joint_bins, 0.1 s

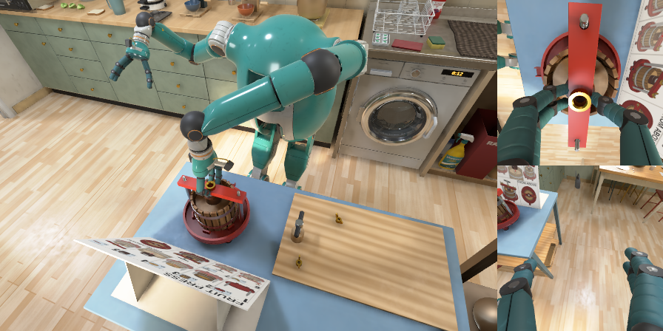R joints -19 49 74 130 -89 87 -110, 286 -516 1064, 75 11 -65, 27 -95 16, 126, tips 0 -75 146, 12 74 147, -12 74 147. L joints 124 29 -110 72 -56 68 64, 525 -4 957, -1 -1 -100, 99 14 -1, 28, tips 0 22 145, 12 -23 146, -12 -23 146. Torso joints 462. Base. Camera 893 357 1581, -58 -35 -73, -47 88 -5

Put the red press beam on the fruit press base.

128 128 128 128 128 128 128 255 128 128 128 128 128 128 128 128 128 127 128 128 128 128 128 128 28 128 138 132 128 120 131 128 120 131 128 128 128 128
